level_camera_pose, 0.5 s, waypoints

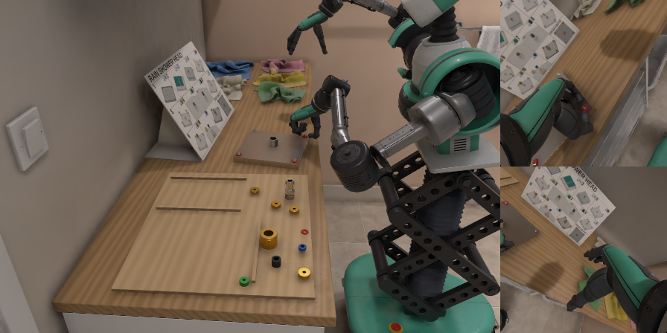R 190 386 1501, 0 100 0, -100 0 10, 96, tips 15 -12 123, 21 106 124, 4 106 125, -13 107 122, -28 104 102. L 161 608 1267, 1 100 1, 82 0 -57, 13, tips 18 -27 106, 17 -67 108, 7 -44 68, -10 -40 61, -21 -40 55. Base. Camera 625, -1 49 87, 100 3 0
R548596625500600500400500510096t500500500i500500500m500500500r500500500l500500500 L540652567501600501582500443013t500500500i500500500m500500500r500500500l500500500 B500500500

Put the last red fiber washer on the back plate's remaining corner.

L540649567501600501582500443013t500500501i500501500m500500505r500501503l500500503
